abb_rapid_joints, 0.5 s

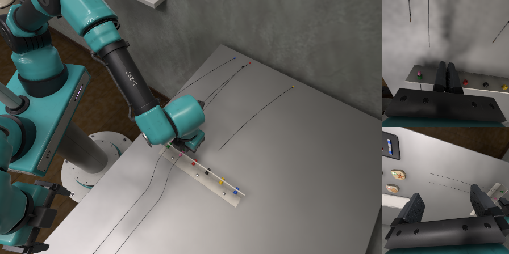R joints -2 4 124 -25 55 17, 432 -359 1074, 0 0 -100, 0 100 0, 94. L joints -30 58 82 -22 53 110, 665 -84 899, 0 0 -100, 90 -43 0, 5. Camera 736 -348 1564, -9 44 -89, 98 17 -2
T_ROB_R: MoveAbsJ [-1.5,4.4,124.0,-24.8,54.9,16.5], vmax, fine, tool0;
T_ROB_R: g_MoveTo 94.0;
T_ROB_L: MoveAbsJ [-30.4,58.1,81.7,-21.7,52.7,110.1], vmax, fine, tool0;
T_ROB_L: g_MoveTo 4.6;

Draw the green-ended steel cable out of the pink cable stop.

T_ROB_L: MoveAbsJ [-28.6,57.5,81.6,-22.0,52.8,108.4], vmax, fine, tool0;
T_ROB_L: g_MoveTo 0.0;
